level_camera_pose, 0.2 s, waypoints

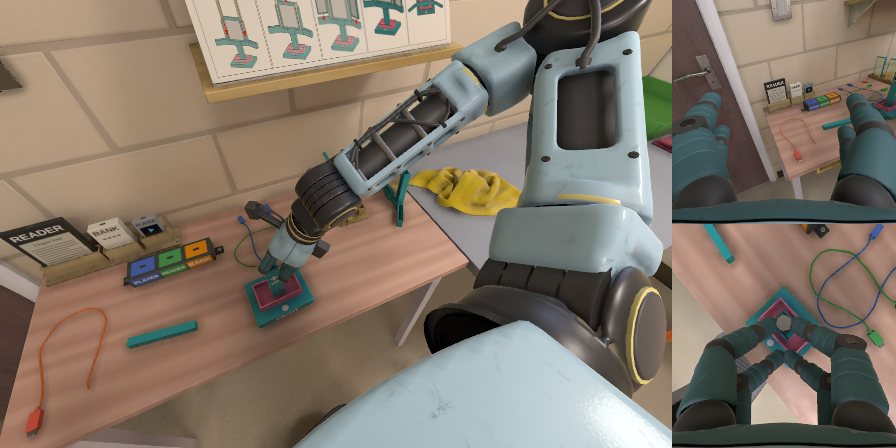R -111 444 281, -46 88 11, 26 2 96, 8, tips 19 -12 130, 19 12 131, -19 6 130, -19 -6 130. L -509 299 -124, -11 7 99, 98 16 10, 112, tips 19 66 131, 19 -66 131, -19 -66 131, -19 66 131. Base. Head -39 50. Camera 594, 0 76 65, 100 0 0
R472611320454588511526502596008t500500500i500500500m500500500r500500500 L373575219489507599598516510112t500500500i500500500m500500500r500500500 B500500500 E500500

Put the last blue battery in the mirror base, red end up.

R472613320454588511526502596000t500510496i500483492m500487493r500513493
